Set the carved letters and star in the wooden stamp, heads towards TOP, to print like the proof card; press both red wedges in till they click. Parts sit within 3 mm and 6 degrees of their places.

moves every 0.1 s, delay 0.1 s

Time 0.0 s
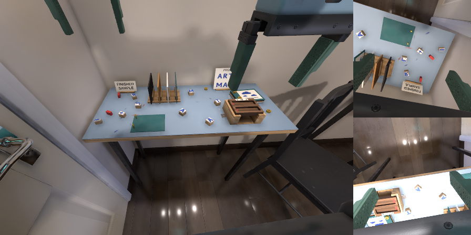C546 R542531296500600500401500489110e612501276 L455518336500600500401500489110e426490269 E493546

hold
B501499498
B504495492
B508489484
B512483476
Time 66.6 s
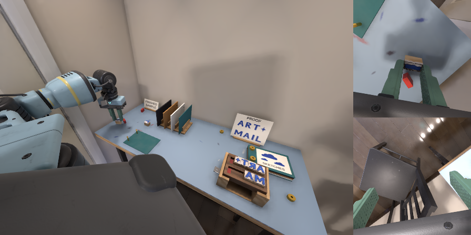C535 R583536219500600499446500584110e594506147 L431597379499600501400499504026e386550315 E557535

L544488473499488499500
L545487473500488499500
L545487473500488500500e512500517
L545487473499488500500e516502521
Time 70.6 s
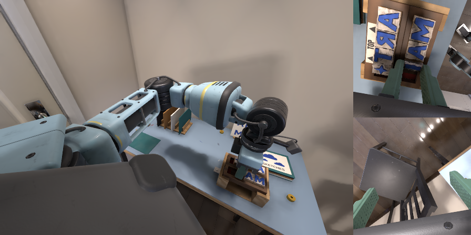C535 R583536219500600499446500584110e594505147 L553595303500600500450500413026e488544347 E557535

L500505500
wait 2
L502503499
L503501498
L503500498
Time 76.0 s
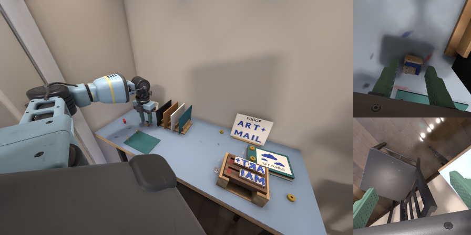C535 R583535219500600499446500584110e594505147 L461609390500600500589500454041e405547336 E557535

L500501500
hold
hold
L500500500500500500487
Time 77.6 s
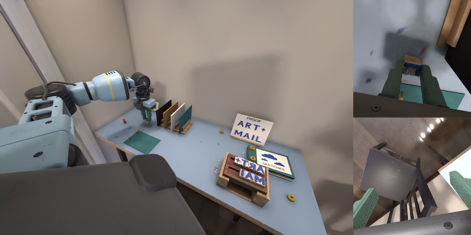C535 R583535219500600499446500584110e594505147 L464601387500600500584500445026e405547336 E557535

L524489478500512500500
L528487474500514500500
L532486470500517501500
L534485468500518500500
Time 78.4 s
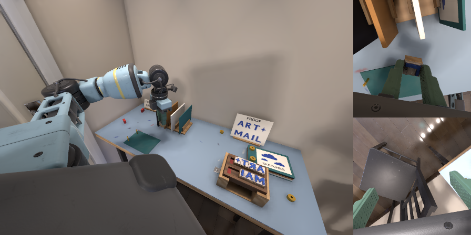C535 R583535219500600499446500584110e594505147 L490589362500600501549500413026e417546343 E557535

L536492466499518500500
Re500500499 L536496466499518500500e532494513
L537498466500518500500
L538499466500518500500
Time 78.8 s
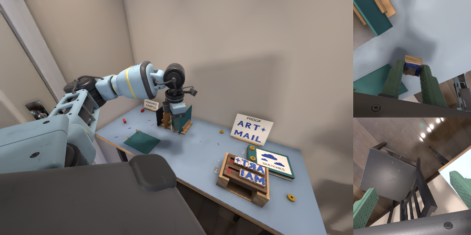C535 R583536219500600499446500584110e594505147 L503586349500600500527500404026e427545348 E557535

L537501466500518500500
L537501466500518499500
L537501466500518499500
L537500465499518500500e548495503
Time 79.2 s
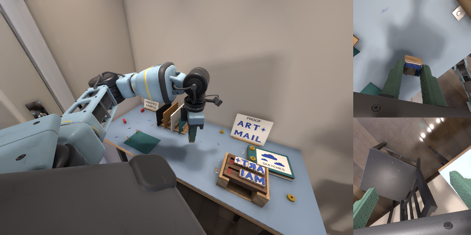C535 R583536219500600499446500584110e594505147 L519586334500600501500501400026e445543353 E557535

L537500466499518500500e547492500
L537500466500518500500
L535500467500517500500
L533501469500516500500
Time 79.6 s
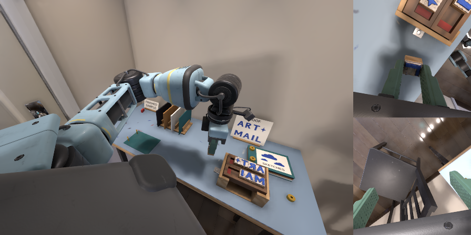C535 R583536219500600499446500584110e594505147 L536587319500600500473500404026e466541353 E557535

L527501475500513499500
L521501481500510499500
L515502486500507500500
L510504490500505500500
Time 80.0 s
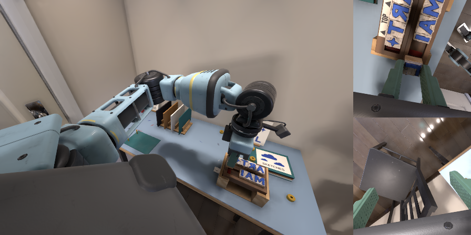C535 R583536219500600499446500584110e594505147 L547587307500600500454500411026e482541349 E557535

L505504495
hold
hold
hold
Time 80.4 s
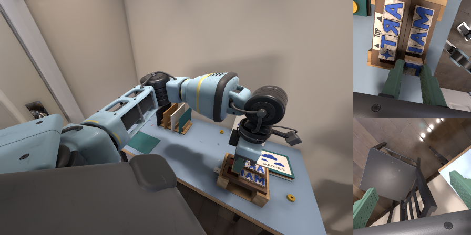C535 R583536219500600499446500584110e594506147 L550588305500600500450500413026e486541348 E557535

L500503500
L499507501
L499510501
L500510500
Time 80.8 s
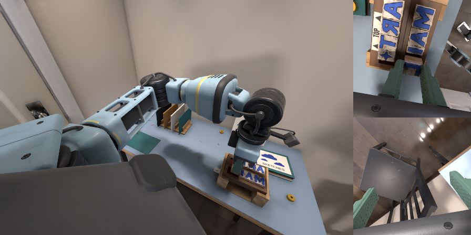C535 R583536219500600499446500584110e594506147 L550591305500600500450500413026e486543348 E557535

L500510500
L500509500
L500507500
L500506500
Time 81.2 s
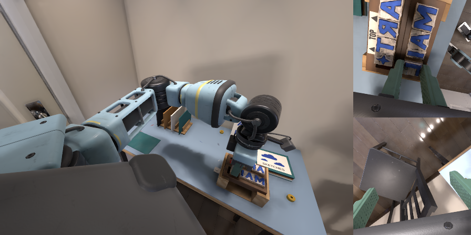C535 R583536219500600499446500584110e594506147 L550595305500600500450500413026e486544348 E557535

L500505500
L500504500
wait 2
L502502499
L504500498
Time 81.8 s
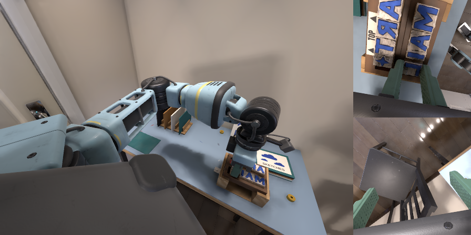C535 R583536219500600499446500584110e595506147 L550595305500600500450500413026e486545348 E557535

L503499498
L501499499500500500510
L500499500500500500507
hold
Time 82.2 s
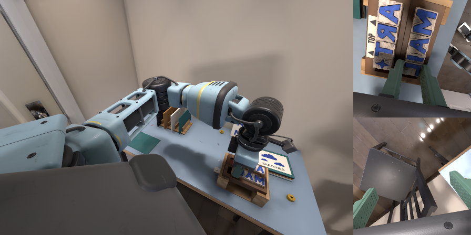C535 R583536219500600499446500584110e594506147 L551595304500600500450500413033e487545348 E557535

hold
L500499500
L500494500
L499487501500500500508e499491500
L492484506500498500500e490488503
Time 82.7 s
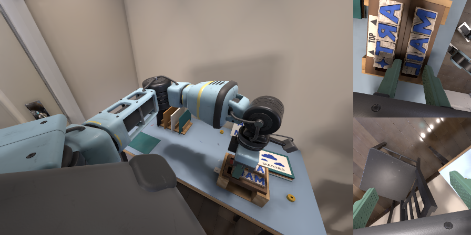C535 R583536219500600499446500584110e594505147 L551594304500600500450500413033e487544348 E557535

L484486511500495500500e480494507
L478492515500494500500e475498508
L474498518499494500500e468501509
L468499523500492500500e460500509
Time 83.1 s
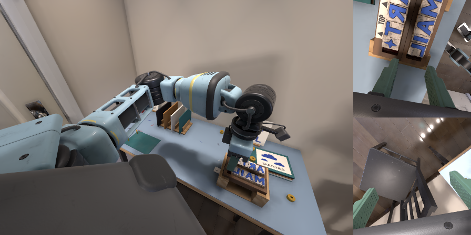C535 R583536219500600499446500584110e594506147 L545588309500600500455500411041e480541350 E557535

L461500527500490500500
L458500529500489500500
L458501530500489500500
L458501530500489501500
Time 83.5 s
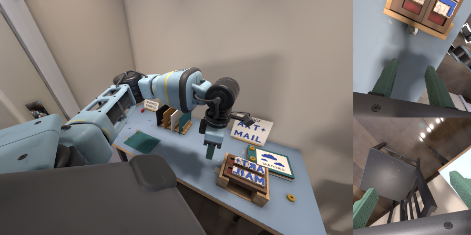C535 R583536219500600499446500584110e594506147 L529588320501600500468500405041e459542353 E557535

L458500529500490501500
L458499529500490500500
L458500530500489500500
L458501530500489500500
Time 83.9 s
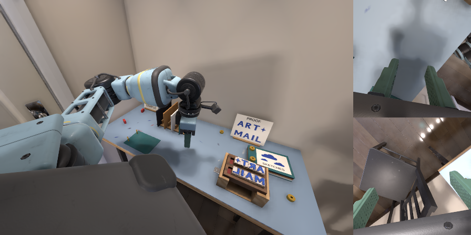C535 R583536219500600499446500584110e594506147 L511588333500600500483500401041e436544351 E557535

L458500530500489501500
L458500530500489501500
L459500530500490500500
L459501529500490500500e466504480
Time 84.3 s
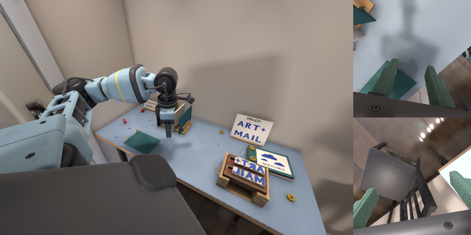C535 R583536219500600499446500584110e594506147 L491588348500600500502500400041e412546341 E557535

L458501529501489500500e471507480
L458503530501489500500
L459505530500489500500
L459507529500489501500
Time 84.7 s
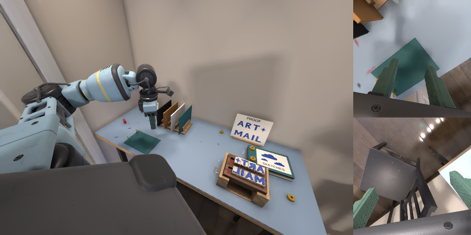C535 R583536219500600499446500584110e594505147 L475589360501600500516500401041e402548334 E557535

L459507529500489501500
L459508529500490500500e486504486
L458508530500490500500e489505488
L459508530500489500500e493502492
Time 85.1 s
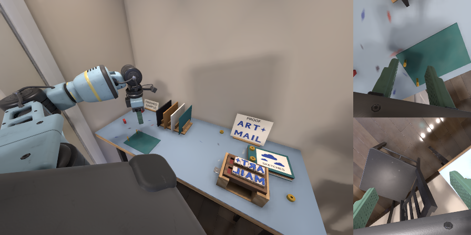C535 R583536219500600500446500584110e594506147 L455593374501600500534499406041e394549325 E557535

L459508530501489501500e495500494
L459508529501489500500e496500495
L459508528500489500500e499500499
L463508527500490500500e501500501
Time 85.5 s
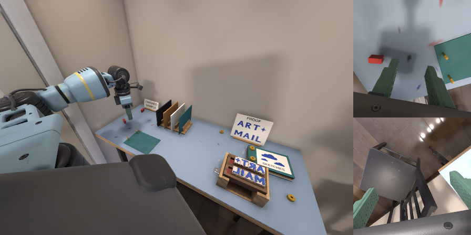C535 R583535219500600499446500584110e594505147 L436595387501600500549499413041e392549324 E557535

L470509523501492501500
L481512514501495501500
L492512506501497500500
L498508502
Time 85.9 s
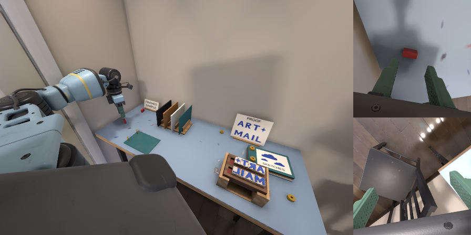C535 R583536219500600499446500584110e594505147 L425600395500600500558500419041e393549324 E557535

hold
hold
hold
L501505499
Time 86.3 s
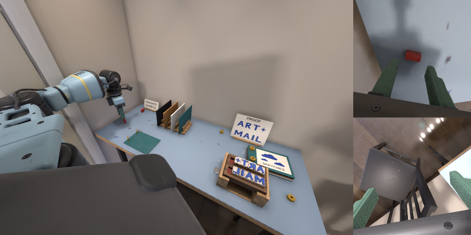C535 R583536219500600499446500584110e594505147 L425602396500600500559500419041e393549324 E557535

L500510499499501500500
L500513500
L500513500500501500500
L500511500
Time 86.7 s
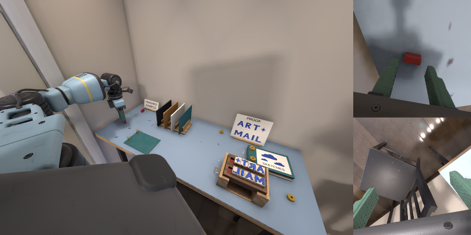C535 R583536219500600499446500584110e594505147 L425606396500600500558500418041e393549325 E557535

L500509500500500500494
L501505500
L501503500
L500501500
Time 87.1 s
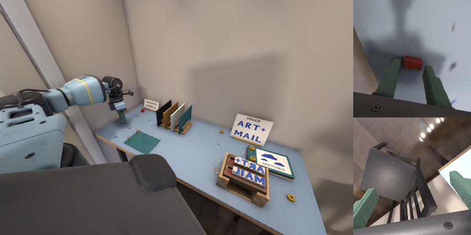C535 R583536219500600499446500584110e594505147 L425609395500600500558500418035e393549325 E557535

hold
L500500500500500500465
hold
L500500500
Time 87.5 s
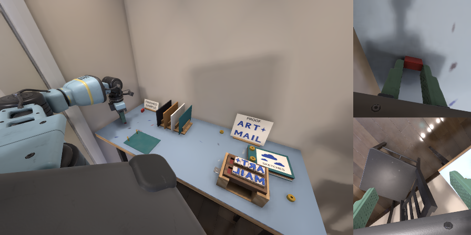C535 R583536219500600499446500584110e594505147 L425609396500600500558500418026e393549325 E557535

hold
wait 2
L500494500500501500500e500503500
L501487499500502500500
L508481495500504500500
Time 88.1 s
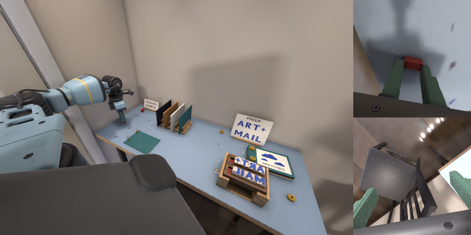C535 R583535219500600499446500584110e594505147 L425607395500600500557500418026e393549325 E557535

L516479490500506501500
L523482485500507501500
L529487482500508500500e499501499
L535489479500509499500e501503501
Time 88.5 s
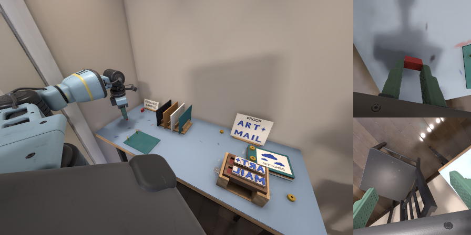C535 R582535219500600499446500584110e594505147 L433599390499600500549500413026e393548324 E557535

L541487476500510500500e504502505
L543486473500511500500
L544486473499512500500
L544487473499511500500
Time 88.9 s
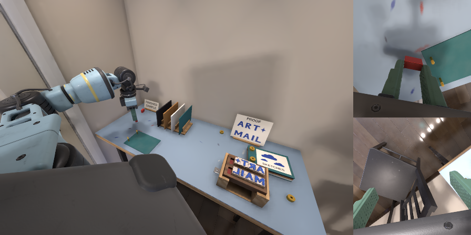C535 R583536219500600499446500584110e594506147 L451594380500600501535501406026e394549326 E557535

L544486473500511500500
L543487473500511500500e516500516
L543488473499511500500e521501519
L544491473499511499500
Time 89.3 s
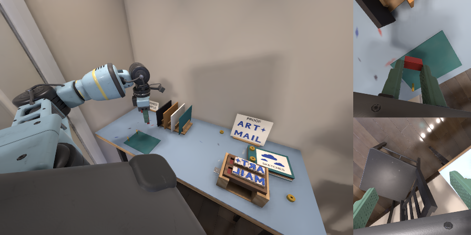C535 R583536219500600499446500584110e594506147 L472588366499600500516501401026e403548334 E557535

L545494473500511499500
L546498473500511500500
L546499473500511500500
L545500473499511500500
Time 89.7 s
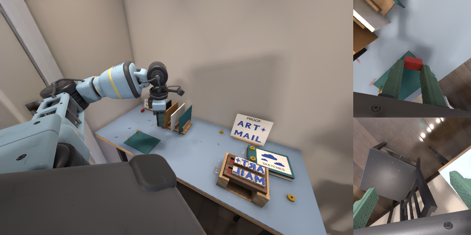C535 R583536219500600499446500584110e594505147 L492586354500600501499501400026e416546343 E557535

L545501472499511500500
L545501472500512499500
L545500473500511499500e545494515
L545500473500511500500
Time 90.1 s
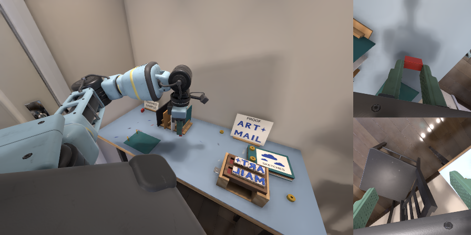C535 R583536219500600499446500584110e594505147 L511587342500600500482500402026e435544351 E557535

L546500473500511500500
L545501472500511500500
L545500473500511499500
L545500473500511499500e552493498
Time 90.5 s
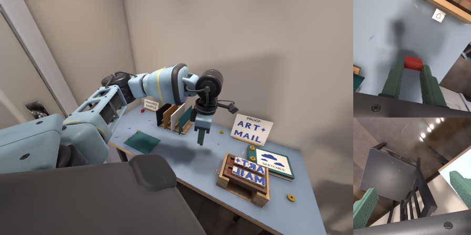C535 R583536219500600499446501584110e594506147 L528587331499600500468500405026e452543353 E557535

L544500473500511500500
L538500477500510500500
L531501481500508499500
L522503487500505499500
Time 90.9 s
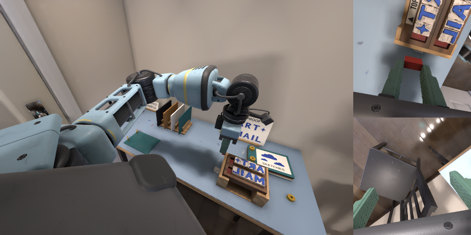C535 R583536219500600499446500584110e594505147 L547587319499600500453500412026e477541351 E557535

L514504491500503500500
L507503496
L503501499
hold
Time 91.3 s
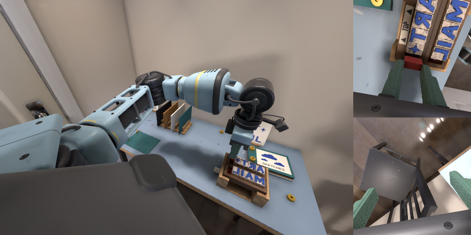C535 R583536219500600499446500584110e594505147 L551588317499600500450500413026e482541349 E557535

hold
L499504500
L499507500500501499500
L500509500
L500509499
